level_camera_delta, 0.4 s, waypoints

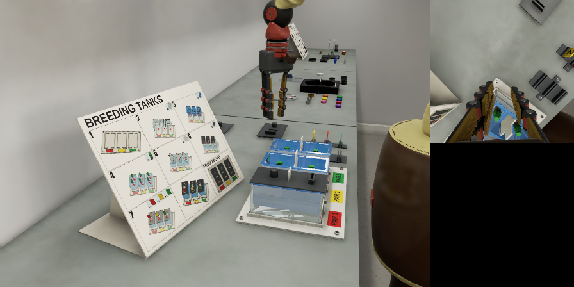R 176 319 1159, 1 100 -1, 92 0 39, 31. Base. Camera 479, 0 34 94, 100 1 0

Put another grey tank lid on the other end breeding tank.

R520519645501545500500 B500500500
